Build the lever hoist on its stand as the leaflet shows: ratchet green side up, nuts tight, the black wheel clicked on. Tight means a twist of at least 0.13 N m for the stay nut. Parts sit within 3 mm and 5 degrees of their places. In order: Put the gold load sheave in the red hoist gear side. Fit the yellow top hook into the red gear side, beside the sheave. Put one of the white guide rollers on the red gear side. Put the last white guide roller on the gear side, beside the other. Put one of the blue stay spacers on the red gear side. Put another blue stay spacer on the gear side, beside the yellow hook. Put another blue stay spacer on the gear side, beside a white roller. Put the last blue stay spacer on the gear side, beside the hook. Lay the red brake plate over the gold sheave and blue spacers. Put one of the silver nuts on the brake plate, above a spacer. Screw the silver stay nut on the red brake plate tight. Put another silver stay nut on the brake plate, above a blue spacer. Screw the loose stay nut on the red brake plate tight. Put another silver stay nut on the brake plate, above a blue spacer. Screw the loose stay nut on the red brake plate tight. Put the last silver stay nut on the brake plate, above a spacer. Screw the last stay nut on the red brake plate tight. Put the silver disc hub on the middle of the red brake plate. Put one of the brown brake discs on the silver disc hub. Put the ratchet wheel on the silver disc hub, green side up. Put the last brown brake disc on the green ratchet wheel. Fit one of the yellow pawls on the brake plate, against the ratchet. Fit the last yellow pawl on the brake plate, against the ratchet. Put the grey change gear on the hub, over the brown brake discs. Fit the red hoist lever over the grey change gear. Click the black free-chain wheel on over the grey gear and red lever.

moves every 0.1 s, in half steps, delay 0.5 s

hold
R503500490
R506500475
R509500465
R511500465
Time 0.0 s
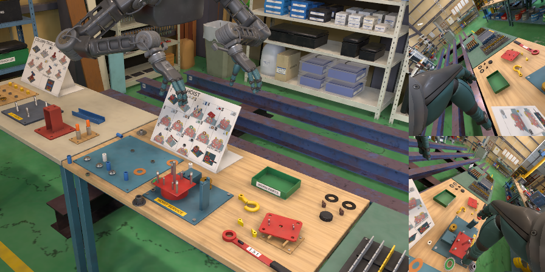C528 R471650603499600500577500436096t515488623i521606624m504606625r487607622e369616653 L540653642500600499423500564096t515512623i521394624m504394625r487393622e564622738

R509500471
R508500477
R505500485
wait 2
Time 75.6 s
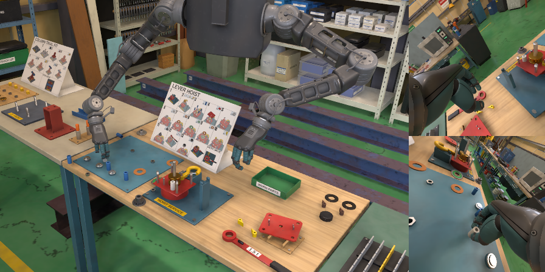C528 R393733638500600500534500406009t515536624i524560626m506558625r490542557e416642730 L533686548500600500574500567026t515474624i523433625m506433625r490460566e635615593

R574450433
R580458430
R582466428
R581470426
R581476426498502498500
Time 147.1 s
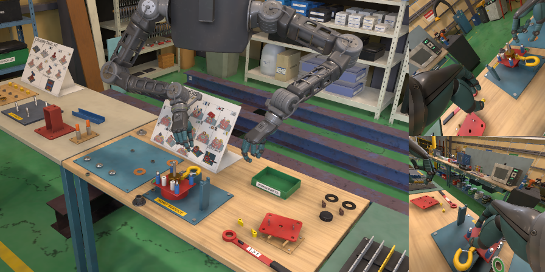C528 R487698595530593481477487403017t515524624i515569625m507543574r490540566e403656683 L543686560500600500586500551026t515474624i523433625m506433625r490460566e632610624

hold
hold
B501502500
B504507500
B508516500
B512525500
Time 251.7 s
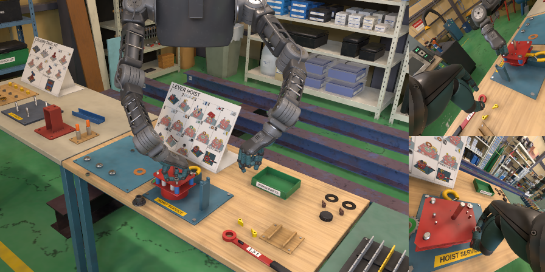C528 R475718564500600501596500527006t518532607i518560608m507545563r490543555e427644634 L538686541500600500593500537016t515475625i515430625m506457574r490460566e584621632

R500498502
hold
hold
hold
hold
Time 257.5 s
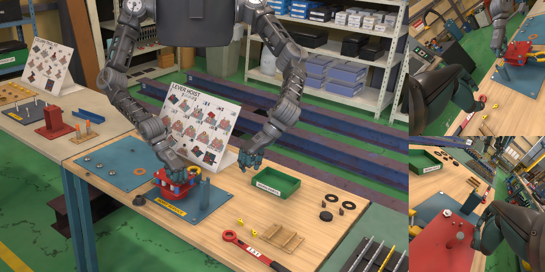C528 R475719563499600501569501428004t517533606i518561608m507543568r490541559e406653650 L539686541500600500593500537016t515475625i515430625m506457574r490460566e584620632

R500502502498552502500m500502499r500501499e514492479
R500502502500530502500t501504498i501494497m500501500
R500502500500506500500t500502499i500498499
R500502500500486500500t500499500i500501500m500499501r500499501e481496494
R500504500500442500500t500496500i500503500m500499500
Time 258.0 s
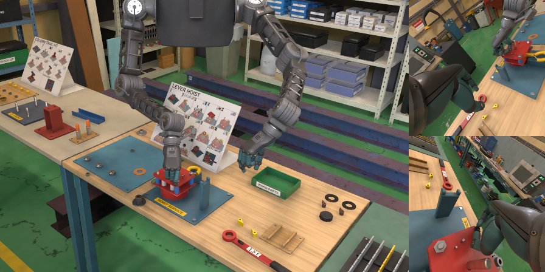C528 R474719564501600500494500400004t517533606i518561608m507543563r490542556e421663662 L539686541500600500593500537016t515475625i515430625m506457574r490460566e584621631

R502504498500404502500t499495500i499505500
R498500498500390502500
R500498498500396500500
R502498498500404498500i500501500m500499504r500499503
R500500498500410498500m500500506r500499505
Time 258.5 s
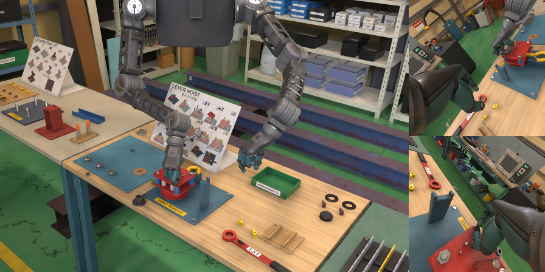C528 R475719564500600500483500401006t518532606i518561608m507544564r490542556e421662659 L538686541500600500593500537016t515475625i515430625m506457574r490460566e584621632

R500498498500416498500t501500500m500499507r500498506
R500498496500418498500m500500506r500499506
R502498498502416500500m500501505
R504498498502416500500
R504498498500418498500r500500501
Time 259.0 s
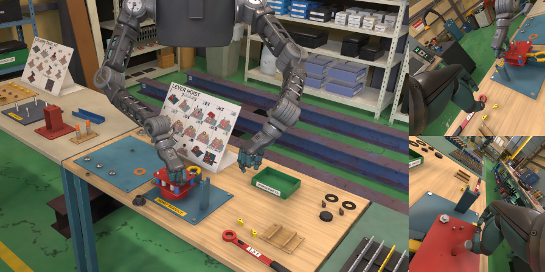C528 R475720564499600500565500424012t517528606i517566608m507543565r490541558e403653650 L538686541500600500593500537016t515475625i515430625m506457574r490460566e584621632

R502498498500424498500
R502498500500434500500t500505501i501495500
R502498500500454502500
R500500500500474502500t500504500i500495500
Ri500495500
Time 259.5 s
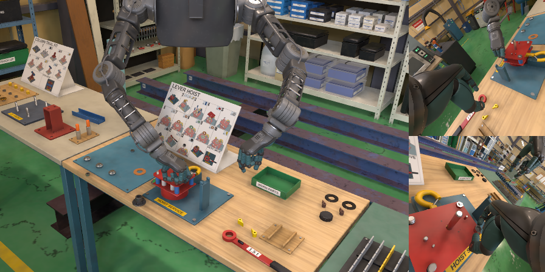C528 R475719563499600500599501485013t518528606i517566608m507544574r490540565e406644638 L538686541500600500593500537016t515475625i515430625m506457574r490460566e584621632

Rt500501500i500500499
Rt500498499i500498499
Rt500502498i501496498m500500498r500500498
Rt500505497i501492496m500500497r500500497
Rm500500497r500500497
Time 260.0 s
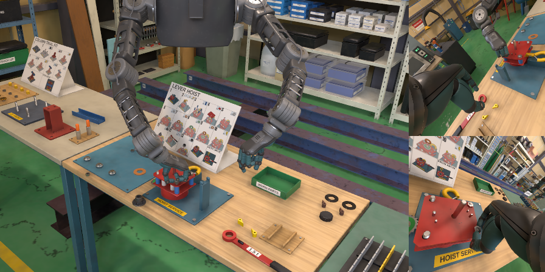C528 R475719564500600500596500527006t518532607i518562608m507544574r490540566e421638629 L538686541500600500593500537016t515475625i515430625m506457574r490460566e584621632

R498500500500512500500t501506498i502491496m500500497r500500497
R498502500500546500500m500500497r500500497e438520528
R496502500500580500500m500500497r500500497
R496502502500594498500m500500497r500501497
R498502504500594498500t500506497m500500497r500501497e442548570
R498502504500590498500e473558577
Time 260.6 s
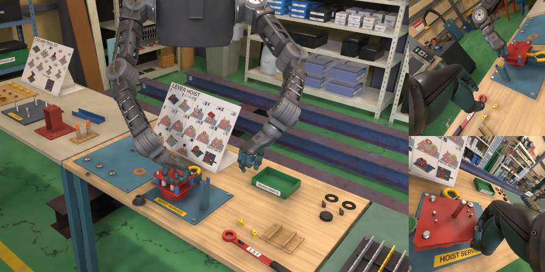C528 R476719564500600500596500526005t518533605i518561608m507544571r490540563e421638629 L539686541500600500593500537016t515475625i515430625m506457574r490460566e584621632

R498502504500590498500m500500497r500501498
R498500502500588498500e504546562
R498500502500590498500
R500500504500596500500m500501499r500501499
R500500502500604500500
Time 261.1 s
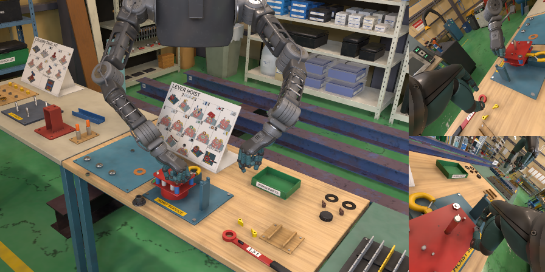C528 R475719563499600500592501460005t518533606i519561608m507544566r490541558e405645640 L538686541499600500593500536016t515475625i515430625m506457574r490460566e584621632

R500500502498604500500e574534535
R500500502498596500500e565516510
R500500502498572500500e543502492
R500500502500542500500t501505498
Rt500503499i500496498e505496489
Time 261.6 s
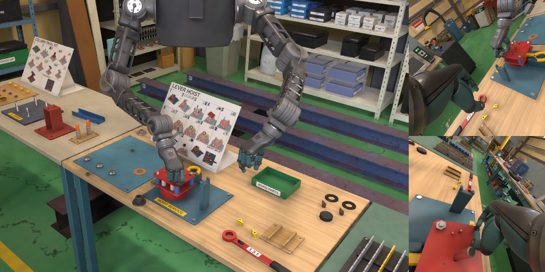C528 R474719564500600501537501407005t518533606i519561608m507545563r490542556e408657655 L538686541500600500593500537016t515475625i515430625m506457574r490460566e584621632

R500500500500498502500t500499500i500501500
R500502500500460502500t500497501i500502500
R500502500500416500500t500495501i500505500
R498502498500392500500i500504500e405462471
R500500498500392500500t500498499
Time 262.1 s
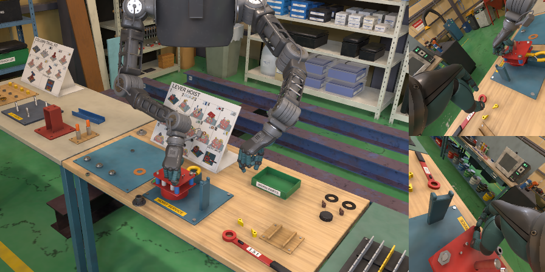C528 R474719564501600500476500403005t518533606i519561608m507545563r490543555e421661659 L538686541500600500593500536016t515475625i515430625m506457574r490460566e584621632

R502498498500398500500
R502498498500408498500i499501499m500499505r500499504
R500498498500416498500m500498507r500499505
R502500498500420498500t500500501m500498507r500499506
R502498498500418498500m499500506r500499506
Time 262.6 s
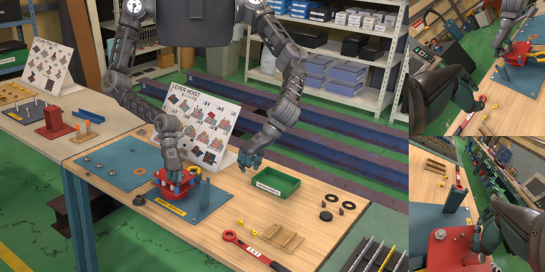C528 R474720564499600500531500405012t517528607i518566609m507545563r490543555e409657655 L538686541500600500593500536016t515475625i515430625m506457574r490460566e584621632

R502498498502416498500r500499505
R502498498502418500500m500501503
R504498498500422500500
R504498500500428500500t500503500i500497500r500500501
R502498500500446500500t500505500i500495500
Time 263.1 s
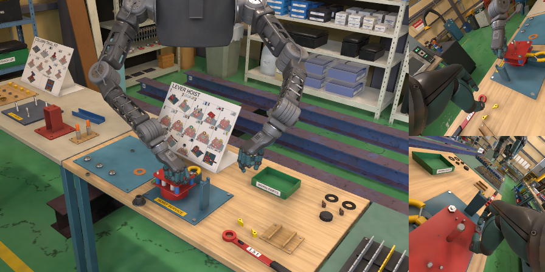C528 R475720564499600499588501452012t518528606i518567608m507543570r490541561e401645642 L538686541500600500593500537016t515475625i515430625m506457574r490460566e584621632

R500498500500468500500
R498500500500490500500i501495500
R500502500500506500500t500497500i501495500
R500502500500538502500t500498499i500499499
R496502500500572502500t500502498i500498498m500500498r500500498e415526540
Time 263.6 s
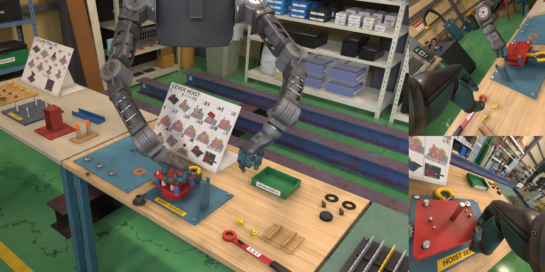C528 R475719564500600500599500517010t518530607i518565608m506544574r490541566e415640632 L538686541500600500593500537016t515475625i515430625m506457574r490460566e584621632

R494502503500590500500t501507497i501496497m500500497r500500497
R496500502500588498500i501493497m500500497r500500497
R496502502500582498500t501506498i502491496m500500497r500500497e448522545
R498502504500578498500m500500497r500500497
R498502504500578498500t500506498i502491496m500500497r500500497
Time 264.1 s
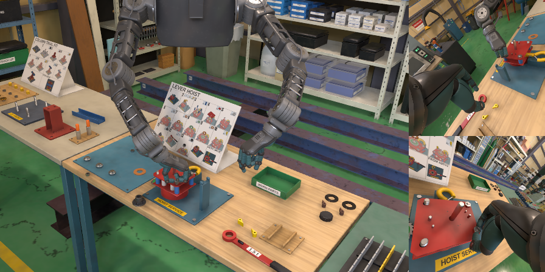C528 R476719563499600500600501509007t518530606i518561608m506544574r490541566e417639631 L539686541500600500593500537016t515475625i515430625m506457574r490460566e584621632

R500502504500578498500m500500497r500500497
R500502504500578500500m500500497r500501497
R500500504500586500500m500500497r500501497
R500500504498600500500
R500500504498604500500m500501498r500501498
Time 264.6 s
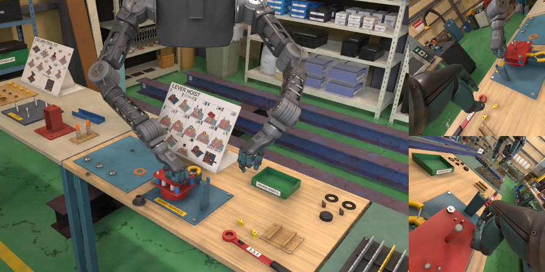C528 R475719563500600500581501441005t518533606i519562608m507544569r490541561e401644641 L538686541500600500593500537016t515475625i515430625m506457574r490460566e584621632

R500500504498592500500
R500500502498568500500
R500500502498542500500
Rt500503498i500495497
R500500500500500502500t500501500i500499500
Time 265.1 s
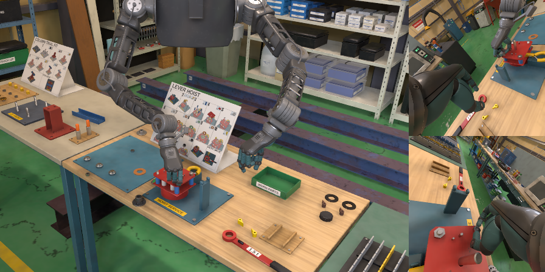C528 R474719564500600500518500402005t518533606i519561608m507544565r490542557e406655652 L538686541500600500593500537016t515475625i515430625m506457574r490460566e584621632

R500502500500470502500t500498500i500502500
R502502500500426500500t500495502i500504500e432478486
R500502500500396500500t500495500i500505500
R496500498500392500500t500498500
R500500498500400500500m500499504r500499503
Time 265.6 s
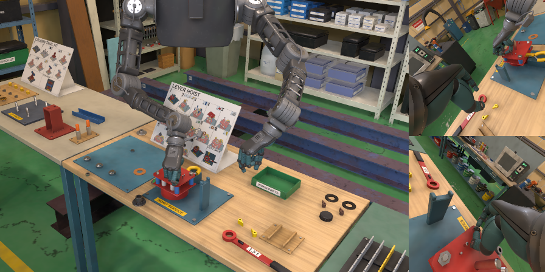C528 R474719564500600499477500403006t518533606i518561608m507545564r490542556e419660656 L538686541500600500593500537016t515475625i515430625m506457574r490460566e584621632

R502500498500408498500i499500499m500500506r500498506
R500498496500416498500m500500506r500498508
R500498496502422500500t500499500m500500506
R502498498502422500500r500500504
R504498498500420498500m500499503
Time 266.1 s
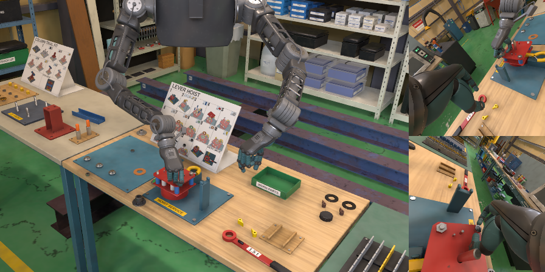C528 R475720564499600500543500410013t518528606i519566609m507545564r490542556e405654652 L538686541500600500593500536016t515475625i515430625m506457574r490460566e584621632

R502498498500420498500
R502498500500422500500r500500501
R504498500500426500500
R502500500500436500500t500505500i500495500
R500500500500456500500
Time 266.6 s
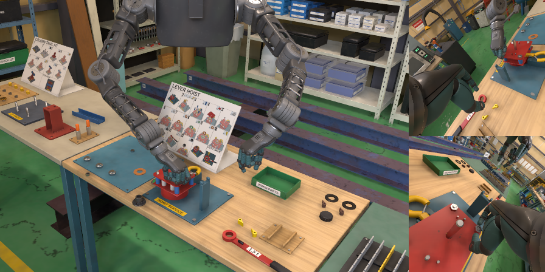C528 R475720564499600500592501460013t518527606i518566608m507544573r490540565e401643640 L538686541500600500593500537016t515475625i515430625m506457574r490460566e584621632

R500498500500476500500i501495500
R500500500t500502500i501495500
Rt500499499i500498499
Rt500502498i500496497m500500498r500500498
Rt501506497i501494496m500500497r500500497
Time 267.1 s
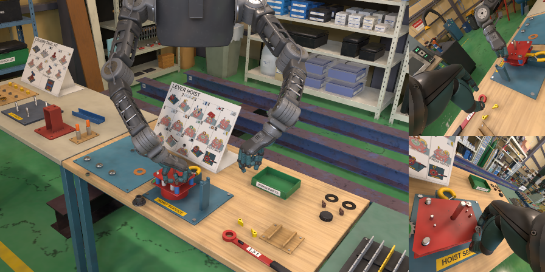C528 R475720564500600500598500520009t518530606i518564608m507543574r490540566e416638630 L538686541500600500593500537016t515475625i515430625m506457574r490460566e584621632

Rm500500497r500500497
Rt501507497i502491496m500500497r500500497
Rt500504498i501493497m500500497r500500497
R496500500t500502499i501495498m500500497r500500497
Rm500500497r500500497
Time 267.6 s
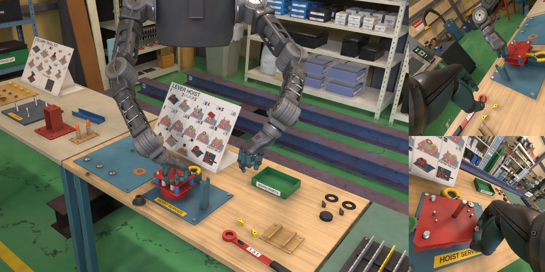C528 R476719564501600500596499527006t517531606i518561608m507543573r490540565e421637628 L538686541500600500593500537016t515475625i515430625m506457574r490460566e584621632

Rm500500497r500501498
R496502500500500502500t500503499i501494497r500501498
Ri501493497m500501498
R496502500500502500500t500505498i501492496m500501498r500501498
R496502500500530500500i501491496
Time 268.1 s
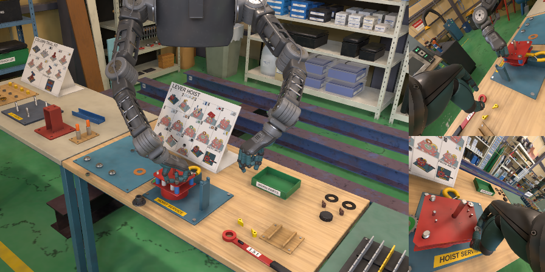C528 R476719564501600500596499527005t518532606i518561608m507543568r490540560e421637628 L539686541500600500593500537016t515475625i515430625m506457574r490460566e584621632

R494502501500566500500t500506497m500501499r500501499e413524536
R494502501500588500500m500501499
R494502503500588498500t500506498
R494502505500582498500i502491495e440518544
R494502505500578498500
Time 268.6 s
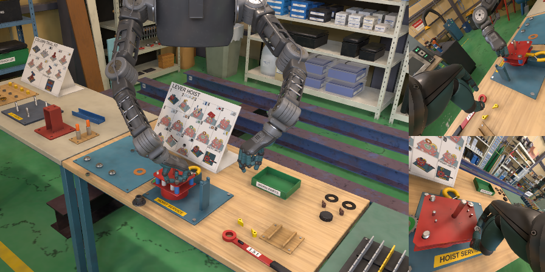C528 R476719564500600500597500525005t518532606i518561608m507544564r490542557e421637628 L539686541500600500593500537016t515475625i515430625m506457574r490460566e584621632

R496502504500576500500
R496502504500574500500
R498502504500574498500
R498502504500582498500
R498502504500594498500
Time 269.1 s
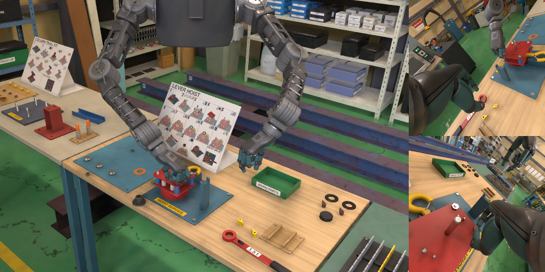C528 R475719563500600500590500457005t518533606i518561609m507545563r490543556e402641638 L539686541500600500593500537016t515475625i515430625m506457574r490460566e584621632

R498500504500604500500
R498500504498600500500
R500500502498586500500
R500500502498556500500
R500500502500528502500t500503498i501493496
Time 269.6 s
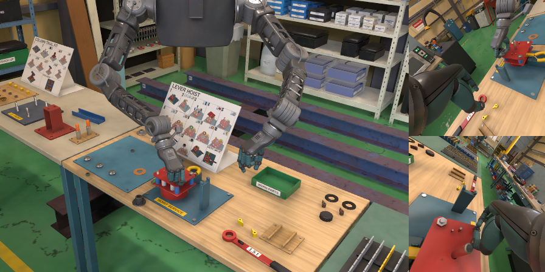C528 R474719563500600501544501410005t518533606i518561609m507545563r490543556e400649647 L538686541500600500593500536016t515475625i515430625m506457574r490460566e584620632

R500500500500506502500t500501500i500498499
R500500500500484500500t500499500i500502500
R500502500500438500500t500497500i500504500e441484492
R500502500500400500500t500495502i500505500
R498500498498390500500t500497500
